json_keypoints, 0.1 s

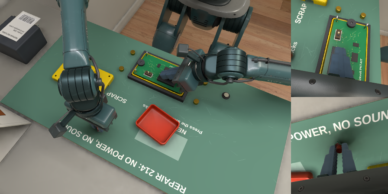R 609 -83 36, 0 0 -100, -1 -100 0, 11. L 388 12 55, 0 -72 -69, -100 0 0, 0. Base. Camera 756 134 617, -43 -22 -88, -46 89 0
{"right": {"points": [608.4, -83.2, 156.3, 608.9, -67.5, 36.3, 608.6, -98.8, 36.2]}, "left": {"points": [388.3, 98.6, 138.2, 378.2, 11.8, 55.4, 398.2, 11.7, 55.4]}, "base": [0.0, 0.0, 0.000]}

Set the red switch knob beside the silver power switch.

{"right": {"points": [608.8, -83.2, 154.3, 608.9, -72.9, 34.3, 608.7, -93.4, 34.3]}, "left": {"points": [389.4, 98.6, 134.9, 378.7, 12.5, 51.4, 398.7, 12.4, 51.4]}, "base": [-0.2, -0.1, 0.000]}
